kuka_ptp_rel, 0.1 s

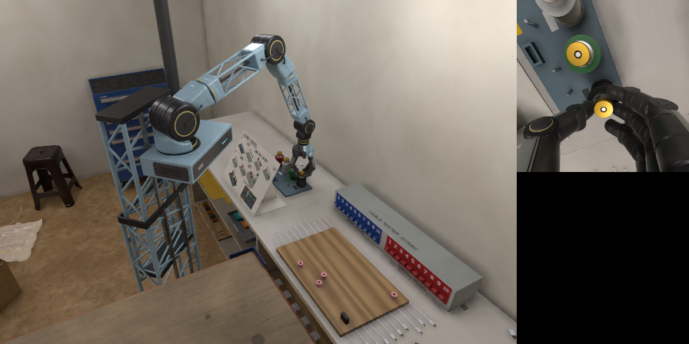R joints -65 68 -5 89 12 24 32, 389 619 106, 0 0 -100, 94 35 0, 24, tips 0 -24 176, 30 14 176, 0 24 179, -30 15 176. Torso joints 797. Base. Camera 759 -1016 1156, -30 79 -53, 94 34 -2

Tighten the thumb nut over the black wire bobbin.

PTP_REL {A1 -0.52, A2 0.14, A3 -0.65, A4 -0.38, A5 0.96, A6 0.84, A7 1.86}
GRIP(8.9)
SET_thumb({thumb_x 0.0, thumb_y 9.1, thumb_z -3.4})
SET_index({index_x 0.0, index_y -5.6, index_z -0.9})
SET_middle({middle_x 0.0, middle_y -4.1, middle_z -1.7})
SET_ring({ring_x 0.0, ring_y -5.6, ring_z -0.9})
